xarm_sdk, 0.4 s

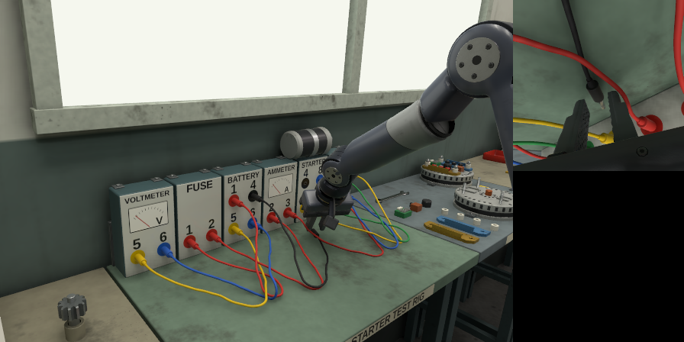R 636 15 30, 53 -14 -84, 26 97 0, 24. Base. Camera -78 557 423, 85 -44 -28, -45 -89 3
arm.set_servo_cartesian([636.3, 15.2, 30.2, -179.9, 33.3, 165.1])
arm.set_gripper_position(188)
base.move(0.0, 0.0, 0.0)

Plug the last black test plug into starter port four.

arm.set_servo_cartesian([635.7, 15.3, 19.9, -180.0, 33.3, 165.1])
arm.set_gripper_position(189)
base.move(-0.1, 0.0, 0.0)
